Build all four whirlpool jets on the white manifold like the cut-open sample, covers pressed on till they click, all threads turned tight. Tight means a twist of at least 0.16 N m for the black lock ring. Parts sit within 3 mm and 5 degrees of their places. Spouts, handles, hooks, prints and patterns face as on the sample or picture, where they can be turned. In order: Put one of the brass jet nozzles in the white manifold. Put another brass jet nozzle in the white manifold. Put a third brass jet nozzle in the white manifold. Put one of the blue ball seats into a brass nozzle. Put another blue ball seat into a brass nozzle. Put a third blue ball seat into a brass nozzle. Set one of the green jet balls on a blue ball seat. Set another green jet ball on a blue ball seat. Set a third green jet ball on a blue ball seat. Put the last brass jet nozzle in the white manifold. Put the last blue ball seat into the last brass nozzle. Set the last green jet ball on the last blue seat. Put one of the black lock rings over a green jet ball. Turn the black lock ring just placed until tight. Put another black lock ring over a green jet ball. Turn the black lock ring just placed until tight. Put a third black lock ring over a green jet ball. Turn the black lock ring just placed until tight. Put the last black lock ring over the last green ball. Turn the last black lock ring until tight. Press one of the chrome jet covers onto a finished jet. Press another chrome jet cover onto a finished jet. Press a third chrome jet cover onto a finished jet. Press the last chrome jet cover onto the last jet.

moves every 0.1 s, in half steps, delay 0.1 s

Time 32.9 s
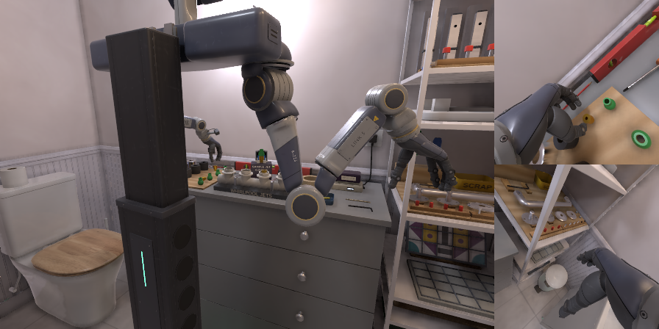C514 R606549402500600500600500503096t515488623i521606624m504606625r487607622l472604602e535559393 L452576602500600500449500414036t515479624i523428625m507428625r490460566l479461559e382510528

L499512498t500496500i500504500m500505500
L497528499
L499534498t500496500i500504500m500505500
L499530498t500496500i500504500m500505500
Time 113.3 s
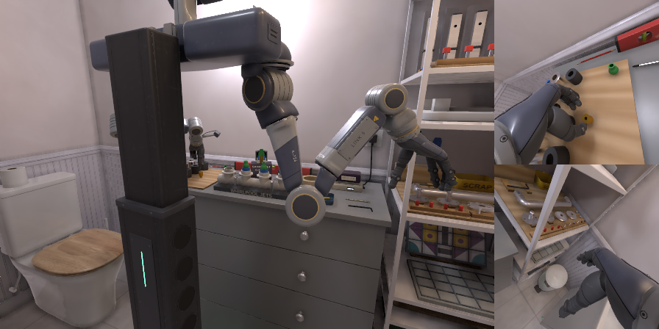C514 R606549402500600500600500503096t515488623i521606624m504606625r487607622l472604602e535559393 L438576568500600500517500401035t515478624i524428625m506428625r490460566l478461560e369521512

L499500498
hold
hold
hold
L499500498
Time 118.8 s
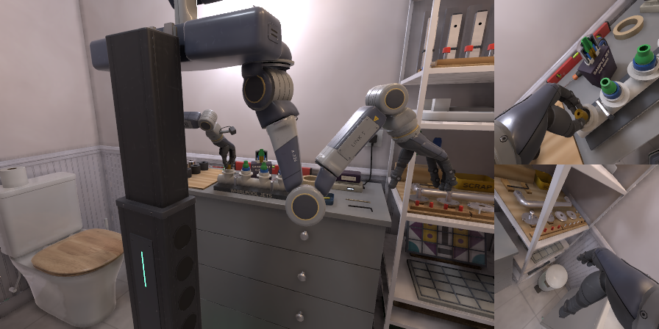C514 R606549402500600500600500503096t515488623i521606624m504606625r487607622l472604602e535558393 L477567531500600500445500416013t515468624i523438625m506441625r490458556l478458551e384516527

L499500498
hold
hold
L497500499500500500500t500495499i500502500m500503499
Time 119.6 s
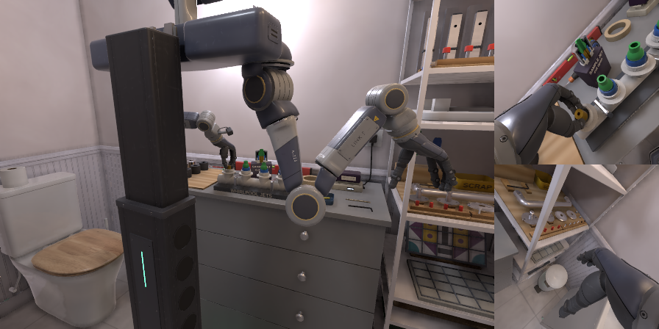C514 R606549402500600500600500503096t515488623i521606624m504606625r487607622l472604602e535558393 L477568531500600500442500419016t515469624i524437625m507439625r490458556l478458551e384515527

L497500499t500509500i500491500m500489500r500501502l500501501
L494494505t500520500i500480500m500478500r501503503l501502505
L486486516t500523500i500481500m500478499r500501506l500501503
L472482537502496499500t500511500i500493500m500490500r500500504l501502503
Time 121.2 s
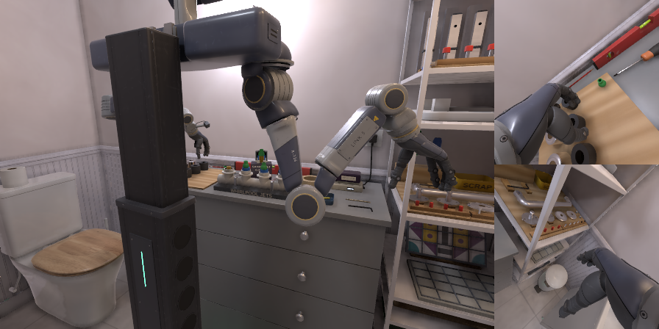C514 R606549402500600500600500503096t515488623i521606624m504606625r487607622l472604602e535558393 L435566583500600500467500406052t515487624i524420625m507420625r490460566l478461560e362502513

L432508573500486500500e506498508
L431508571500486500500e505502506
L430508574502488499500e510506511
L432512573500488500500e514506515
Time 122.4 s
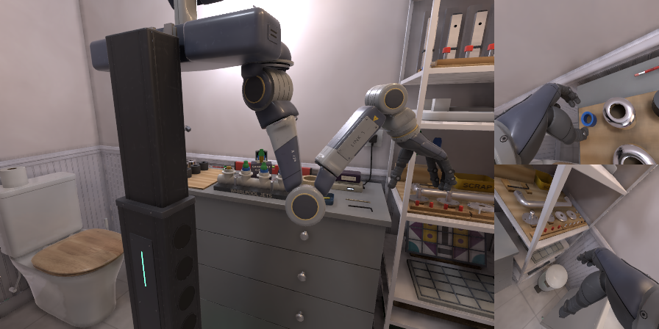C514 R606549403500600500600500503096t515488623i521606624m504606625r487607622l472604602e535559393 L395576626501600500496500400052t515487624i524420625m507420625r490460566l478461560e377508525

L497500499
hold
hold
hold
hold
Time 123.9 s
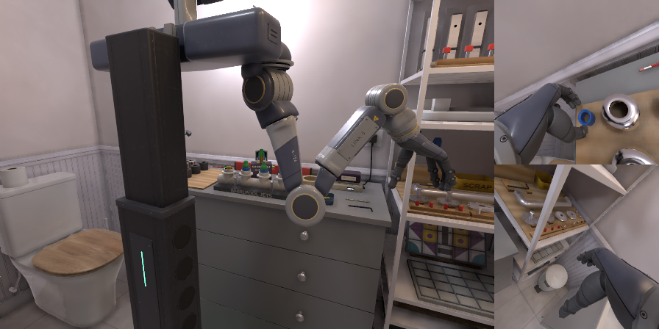C514 R606549402500600500600500503096t515488623i521606624m504606625r487607622l472604602e535559393 L395584626500600500498500400041t515482624i523426625m507425625r490460566l478461560e380513525

L499518498t500496500i500505500m500505500
L499510498t500496500i500505500m500505500
Lt500496500i500505500m500505500
Lt500501500i500501500m500505500
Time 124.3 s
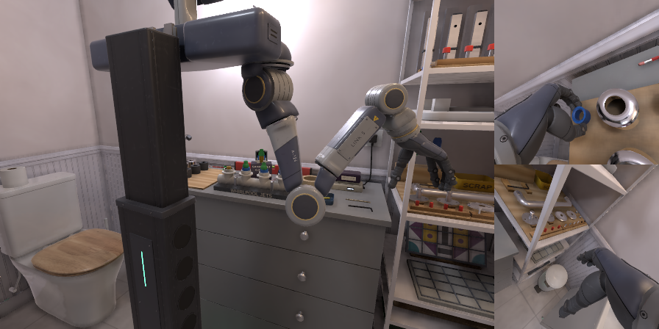C514 R606549402500600500600500503096t515488623i521606624m504606625r487607622l472604602e535559393 L395588626500600500498500400031t515478624i524432626m506432625r490460566l478461560e381515526

Lt500496499i500501499m500501499
Lt501491498i500503499m500502499r500500498l501499498
L501496497500502500500t501488498i499504499r500500497
L501486497500504500500t501492499r500500497l501500497
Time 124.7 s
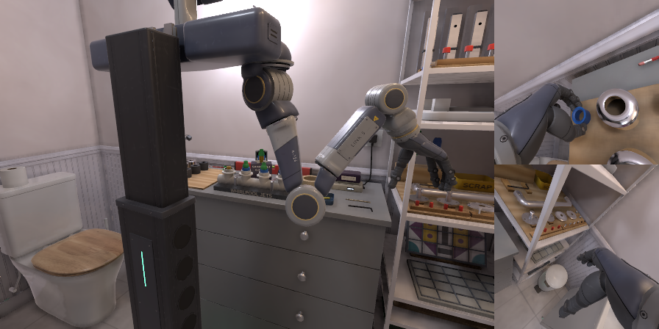C514 R606549402500600500600500503096t515488623i521606624m504606625r487607622l472604602e535559393 L395588626500600500498500400030t515478624i524432625m507432625r490460566l479461559e381515526

L502470495500506500500i499505499m500504499r500500497l501500497
L511448486500510500500t500492499r500500497e472472489
L520432474500514500500r500500497l500500498e461462484
L536426460500516500500r500500497l500500498e456462475
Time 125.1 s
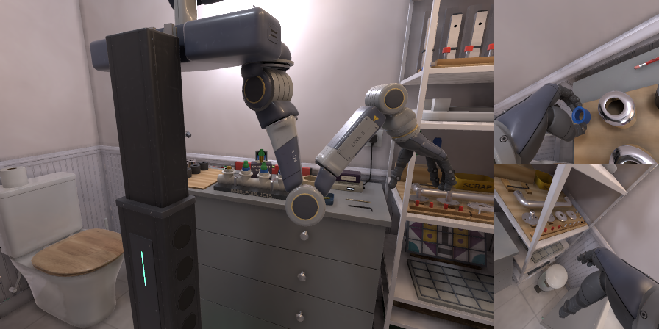C514 R606549403500600500600500503096t515488623i521606624m504606625r487607622l472604602e535559393 L397579624500600500491500400029t515477624i523433625m507433625r490460561l479461555e375509523

L547430447500516500500t501490498i500505499m499504498l500500498e456462471
L556442438500516500500t501489498i500506499m499505498r500499497l500499498e460466471
L563454430499516498500l500499498e466470472
L567462428499516498500t501488497i499507498m500506498e472474476
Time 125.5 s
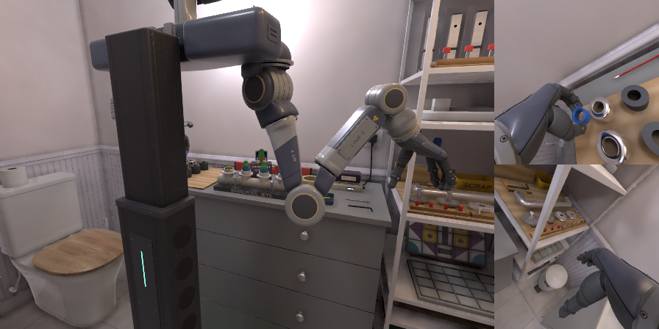C514 R606549402500600500600500503096t515488623i521606624m504606625r487607622l472604602e535558393 L406567614499600501481501402029t515477624i524433625m506433625r490460559l479460553e368503518

L567468428499516498500r499499499l500499499e478478480
L568472427499516498500
L569478424498516501500
L568482423498516501500t502488498m500505499r500498499l500499499
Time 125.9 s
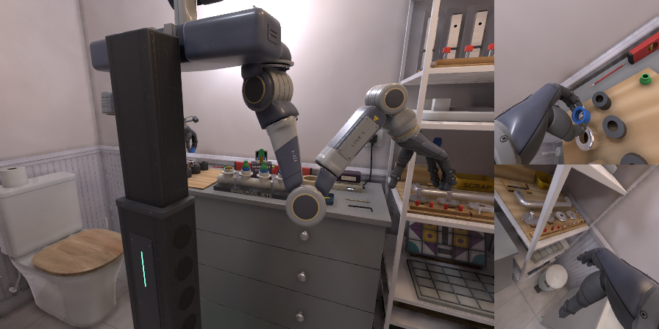C514 R606548402500600500600500503096t515488623i521606624m504606625r487607622l472604602e535559393 L423559596500600501467501406028t515477624i524433625m506433625r490459557l478459551e362498513

L568486423499516498500e496488496
L568488423499516498500e501488502
L567490421500516500500e502494504
L567494421500516500500e506502508
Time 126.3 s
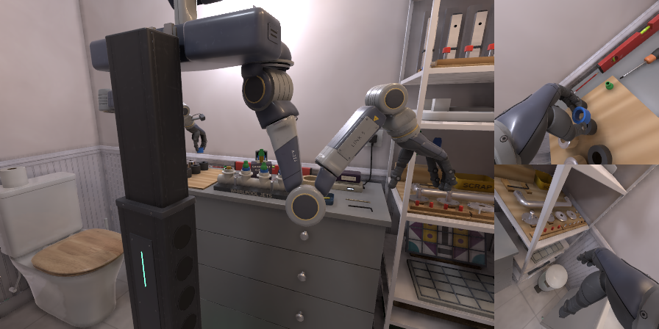C514 R606549402500600500600500503096t515488623i521606624m504606625r487607622l472604602e535559393 L438556579500600500456500410028t515477624i524433625m506434625r490457556l478458551e361496512

L566496422499516498500e511502512
L565498420497516499500
L565498420498516501500
L565500420500516500500
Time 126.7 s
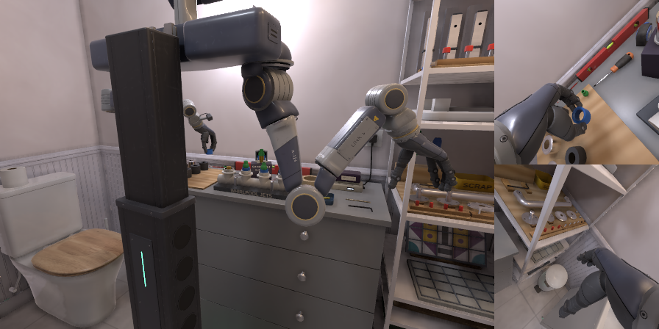C514 R606549402500600500600500503096t515488623i521606624m504606625r487607622l472604602e535559393 L452556564500600500446500416028t515477624i524433625m506434625r490457556l478458551e363496515

L564504418500516500500e531514531
L561506417500516500500e540512536
L559510418499516498500e545516536
L554512425499516498500
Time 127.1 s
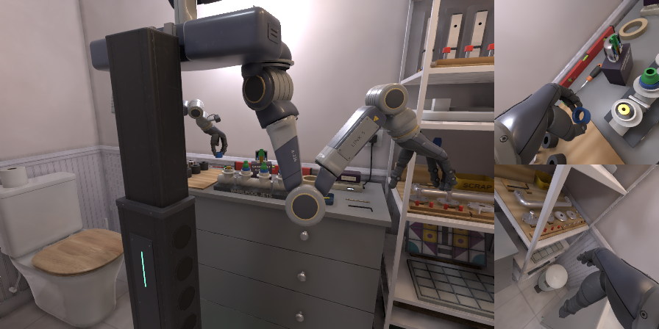C514 R606549402500600500600500503096t515488623i521606624m504606625r487607622l472604602e535558393 L468557544500600500435500424028t515477624i524433625m506434625r490457556l478458551e373501523

L548514435500514500500
L533516454500512500500
L516514474500510500500
L505508488
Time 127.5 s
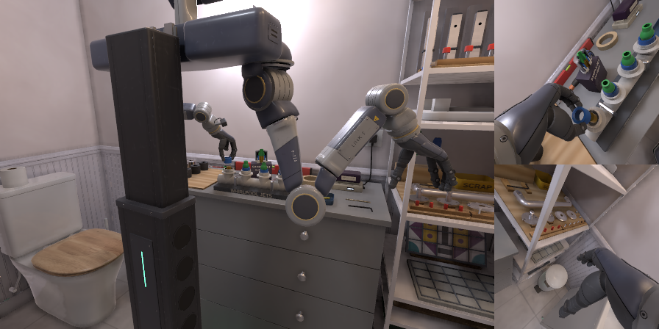C514 R606549402500600500600500503096t515488623i521606624m504606625r487607622l472604602e535558393 L477560532500600500428500431028t515477624i524433625m506434625r490457556l478458551e380505528

L500502496
hold
hold
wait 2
L497500499
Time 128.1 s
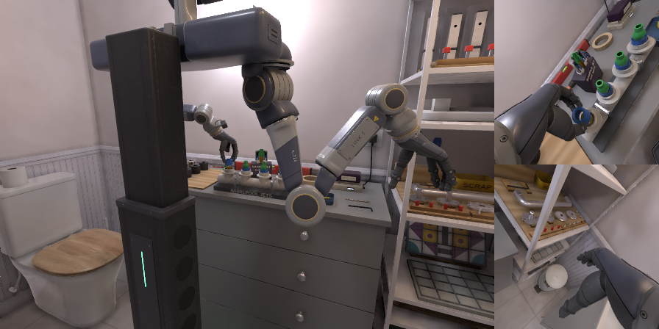C514 R606549402500600500600500503096t515488623i521606624m504606625r487607622l472604602e535558393 L477561531500600500427500432028t515477624i524433625m506434625r490457556l478458551e380506528

hold
L497500499
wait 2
L497506499
L498514501500504500500
L498516501500516500500e491492496
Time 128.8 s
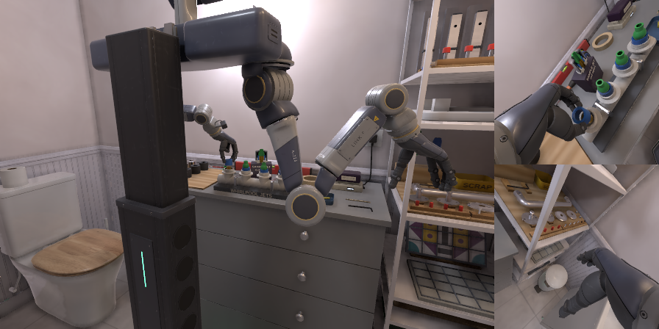C514 R606549402500600500600500503096t515488623i521606624m504606625r487607622l472604602e535558393 L477562531500600500427500432028t515477624i524433625m506434625r490457556l478458551e380506528

L497516499500530500500e484474495
L497516499500536500500e485466497
L499516498500536500500
L499512498500536500500
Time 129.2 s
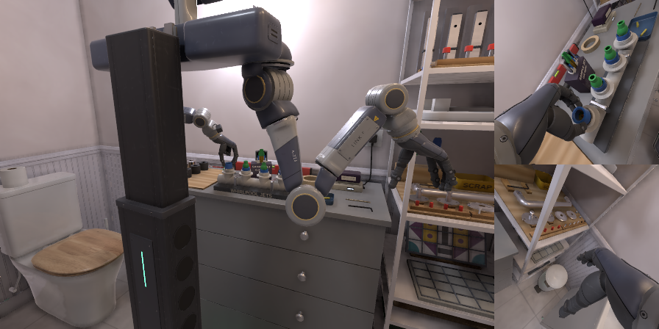C514 R606549402500600500600500503096t515488623i521606624m504606625r487607622l472604602e535558393 L477566531500600500413500450028t515477624i524433625m506434625r490457556l478458551e377500527

L499508498499532498500
L499502498499520498500
hold
L497500499
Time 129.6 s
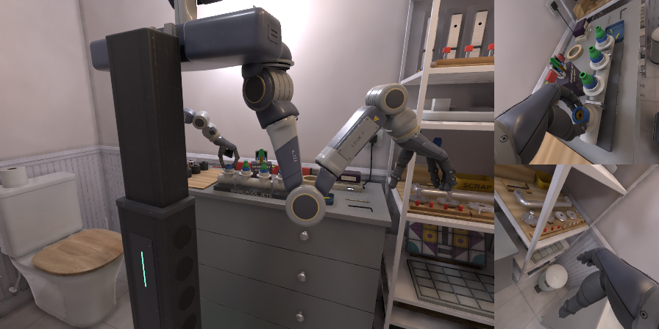C514 R606549402500600500600500503096t515488623i521606624m504606625r487607622l472604602e535558393 L477568531500600500405500468028t515477624i524433625m506434625r490457556l478458551e377495527

hold
Lt501490498i499505499m500504499
L499500498t500497500i499502500m500501500
Lt500501500i500499500m500499500
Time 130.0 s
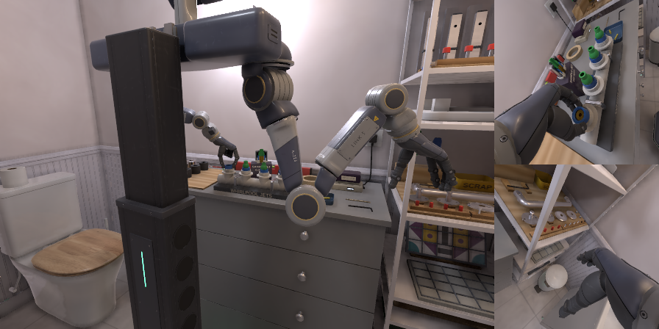C514 R606549402500600500600500503096t515488623i521606624m504606625r487607622l472604602e535558393 L477568532500600500405500468029t515477625i524433625m506433626r490457556l478458551e377495527

L499500498t500502500i500498500m500498500
Lt500503500i500497500m500496500
Lt500504500i500496500m500495500
L498498501t500506500i500492500m500489500r500502503l500502504
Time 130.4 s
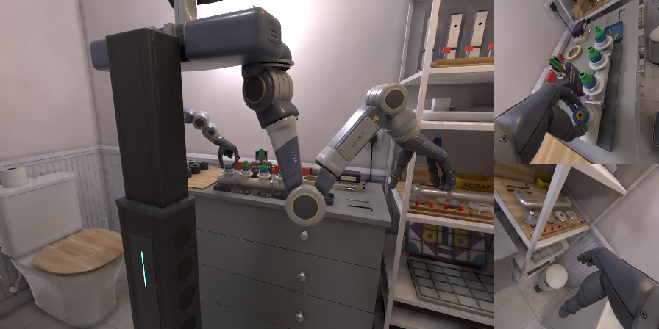C514 R606549402500600500600500503096t515488623i521606624m504606625r487607622l472604602e535558393 L477568531500600500405500468036t515481625i524429625m506429625r490457556l478458551e377495527

L498490505500498500500t500504500m500492500r500502506l500501503
L497480515500494500500m500496500r500501504l501502506
L491476540502488499500r500500502l500500503
L488478569502482499500r500500502l500500503e498474501
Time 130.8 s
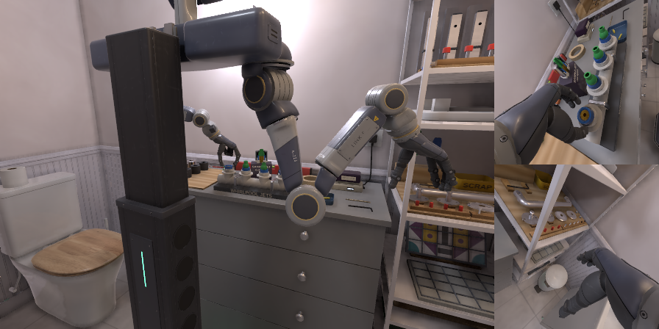C514 R606549402500600500600500503096t515488623i521606624m504606625r487607622l472604602e535558393 L477565535500600500407500464047t515484625i524423625m506422625r490459561l478460556e377493527

L484484589500478500500l500500502
L484490598500478500500r500500502
L484498600500478500500r500500502
L482504601500478500500r500500502l501500501
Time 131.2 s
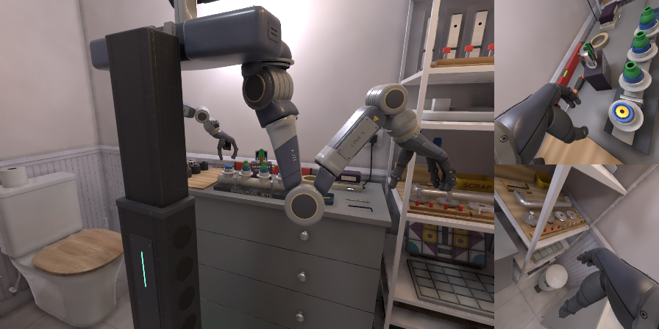C514 R606549402500600500600500503096t515488623i521606624m504606625r487607622l472604602e535558393 L473563558500600500415500448047t515485625i524423625m506422625r490459563l478460558e377490528

L481508599500478500500r500500502e515508512
L480512598502478499500e523508515
L482520597503478501500r500501501l500501501
L483526594501478502500
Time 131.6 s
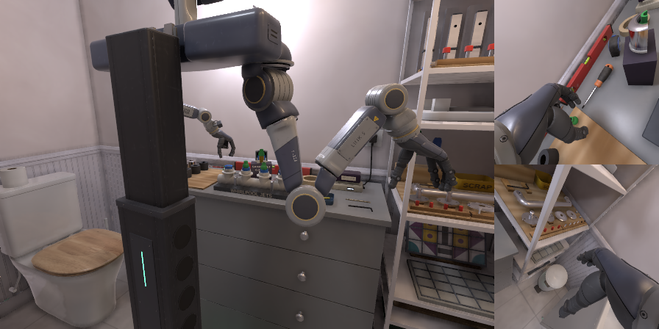C514 R606549402500600500600500503096t515488623i521606624m504606625r487607622l472604602e535559393 L469566580500600500425500434047t515485625i524423625m506422625r490459565l479460559e382492531

L484536582500478500500
L486544565502478499500e532528515
L491538540502482499500e526516511
L497526515503486501500
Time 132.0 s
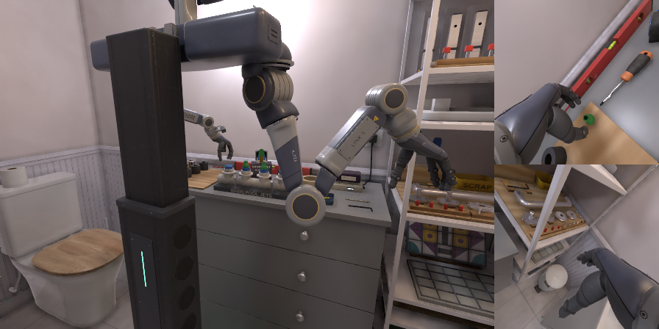C514 R606549402500600500600500503096t515488623i521606624m504606625r487607622l472604602e535558393 L467574595500600499436500423047t515485625i524423625m506422625r490460566l478461560e388498534

L498514501
hold
hold
hold
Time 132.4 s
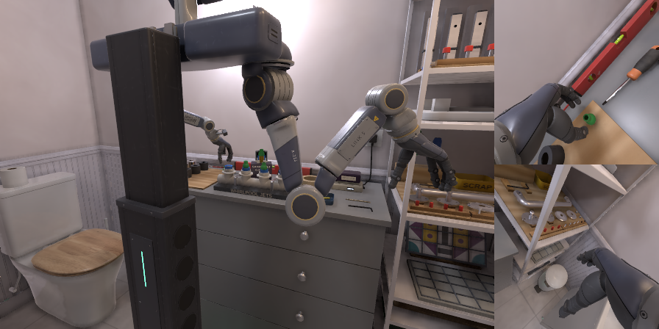C514 R606549402500600500600500503096t515488623i521606624m504606625r487607622l472604602e535558393 L467576596500600500439500421047t515485625i524423625m506422625r490460566l478461560e389498534

hold
L499520498t500495500i500504500m500504500
L501540497t500494500i500505500m500505500
L501548497i500505500m500505500
L499546498t500495500i500505500m500505500
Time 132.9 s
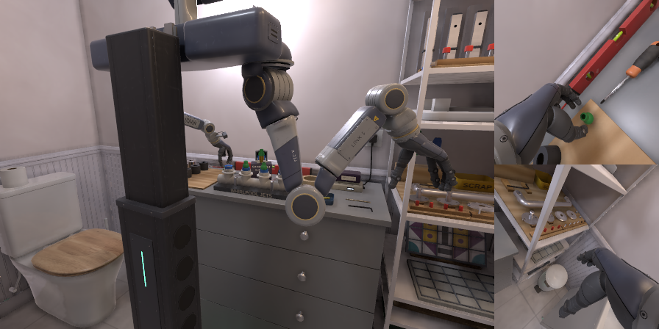C514 R606549402500600500600500503096t515488623i521606624m504606625r487607622l472604602e535558393 L467582596500600500439500421039t515480625i524427625m506426625r490460566l478461560e390503534

L497536499t500495500i500505500m500505500
L499522498t500495500i500505500m500505500
L499510498t500494500i500505500m500505500
Lt500494500i500505500m500505500e504496503
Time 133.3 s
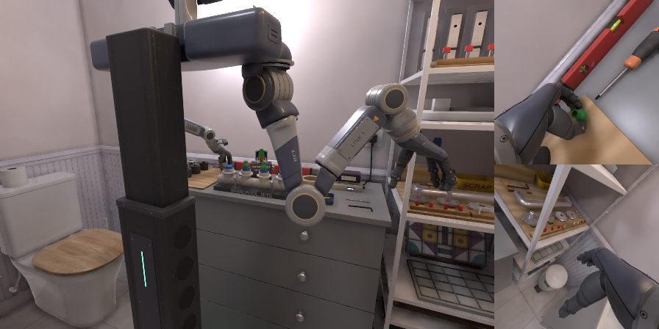C514 R606549402500600500600500503096t515488623i521606624m504606625r487607622l472604602e535558393 L467589596500600500438500421028t515475625i524432625m506432625r490460566l478461560e391507534

Lt500497500m500505500
Lt500497499i499502499m500501499
Lt501492498i499503499m500502499r500500499l501500499
L499496498t501487496i499505498m500503498r500500497l501500497
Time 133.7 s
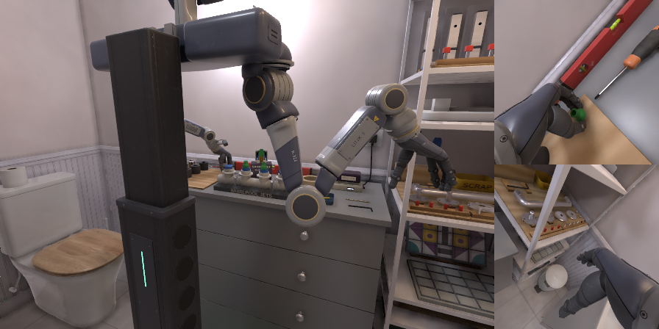C514 R606549402500600500600500503096t515488623i521606624m504606625r487607622l472604602e535559393 L467589596500600500438500421024t515474625i524435625m506435625r490460566l478461560e392506534

L501486493499504498500t501488497m500504498
L501474484499508498500i499506498m500505498r500500497l501500497
L503460462500514500500i499507499r500500497l501500497
L509448439500520500500
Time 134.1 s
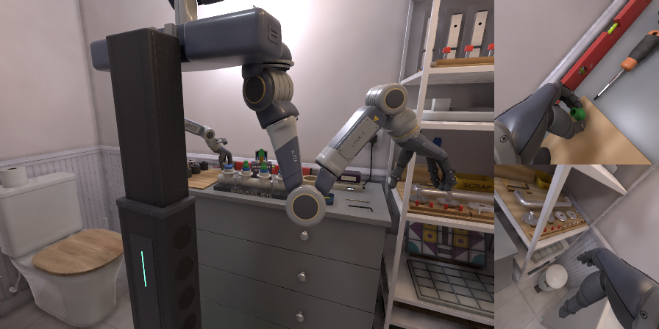C514 R606549402500600500600500503096t515488623i521606624m504606625r487607622l472604602e535559393 L467586593500600500435500424022t515472624i524434625m506435625r490460562l479461556e388504533

L513444419500522500500r500500497l500500498e468460489
L514448408500522500500t501488497i499507498m500506498l500500498e470458489
L515452405500520500500r500499497l500499498e474462489
L516454402500520500500
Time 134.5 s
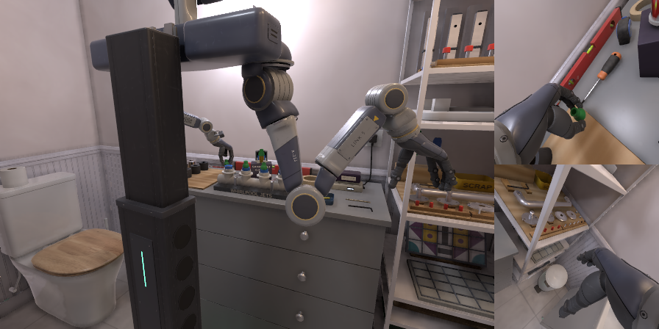C514 R606549402500600500600500503096t515488623i521606624m504606625r487607622l472604602e535559393 L470574575500600501423500436022t515472624i524435626m506435625r490460559l479461553e381495530

L516456402498522501500l500499499
L515460401497522499500
L514464399500520500500r499499499l500499499e489478492
L515468401500520500500e498478496
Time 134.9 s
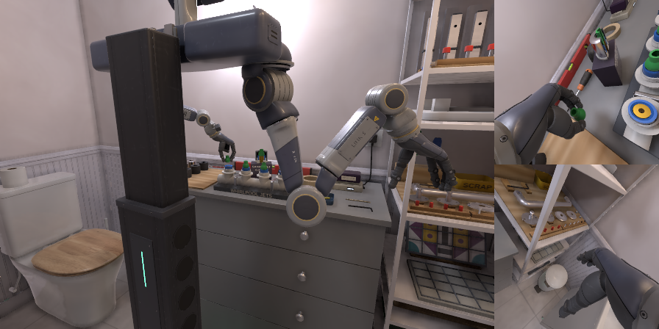C514 R606549402500600500600500503096t515488623i521606624m504606625r487607622l472604602e536559393 L473566556500600500415500447022t515472624i524435626m506435625r490459557l479460552e377491528

L515476405498522501500e500486500
L512484413497522499500r500498499l500499499e500494500
L508496440499518498500e505498502
L502508465500512500500
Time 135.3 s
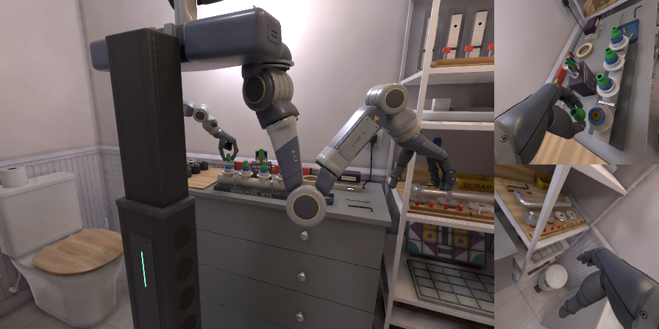C514 R606549402500600500600500503096t515488623i521606624m504606625r487607622l472604602e535558393 L477560534500600500407500463022t515472624i524435626m506435625r490458556l478458551e377488527

hold
L500502496498502501500
L499500498
hold
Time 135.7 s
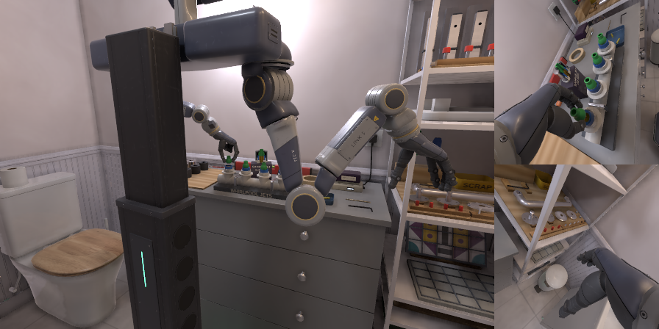C514 R606549402500600500600500503096t515488623i521606624m504606625r487607622l472604602e535558393 L477561531500600500406500467022t515472624i524435626m506435625r490457556l478458551e377488528

hold
L497506499
L497514499
L497514499
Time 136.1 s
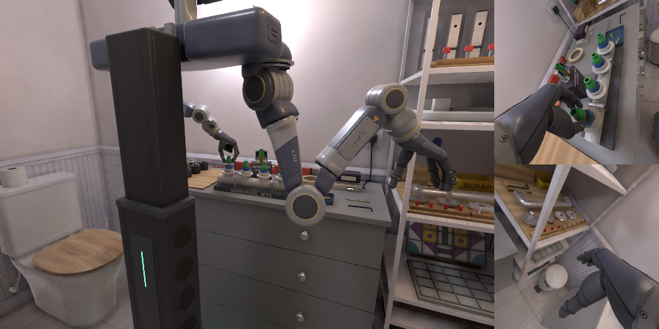C514 R606549402500600500600500503096t515488623i521606624m504606625r487607622l472604602e535558393 L477562531500600500406500467022t515472624i524435626m506435625r490457556l478458551e377489528

L497508499
L498504501
L497504499
hold
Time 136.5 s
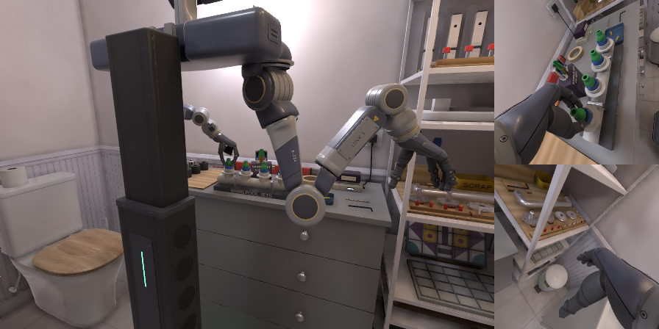C514 R606549402500600500600500503096t515488623i521606624m504606625r487607622l472604602e535558393 L477564532500600500406500467022t515472624i524435626m506435625r490457556l478458551e377490528

hold
hold
L499500498t500494499i499504499m500503499
Lt501500500i500501500m500501500
L499500498t500501500i500498500m500498500
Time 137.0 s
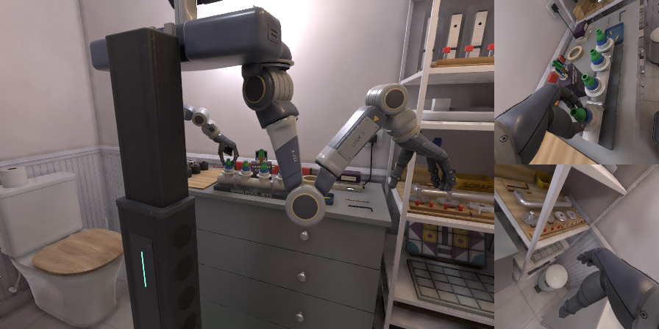C514 R606549402500600500600500503096t515488623i521606624m504606625r487607622l472604602e535558393 L477565531500600500406500467023t515473625i524435626m506435625r490457556l478458551e377491528

L499500498t500502500i500497500m500497500
Lt500503500i500496500m500496500
L499498498t500507500i500492500m500492500r500501502l500501501
L496488500t500514500i500486500m500485500r500503503l501503503
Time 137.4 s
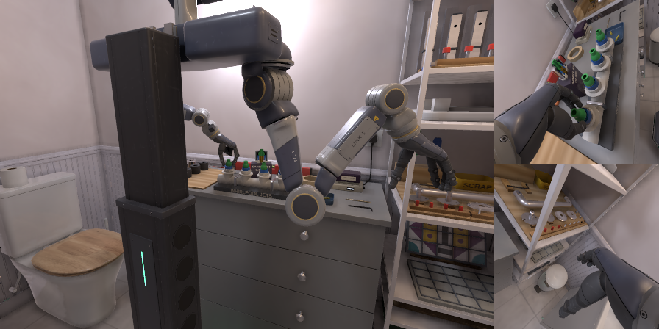C514 R606549402500600500600500503096t515488623i521606624m504606625r487607622l472604602e535558393 L477565531500600500406500467030t515476625i524431626m506431625r490457556l478458551e377491528

L491476505t500518500i500482500m500481500r500501505l500501504
L473470518502490499500r500501504l500501503
L452472533502478499500i499493499l501501505
L432482548500472500500r500500502e448474455
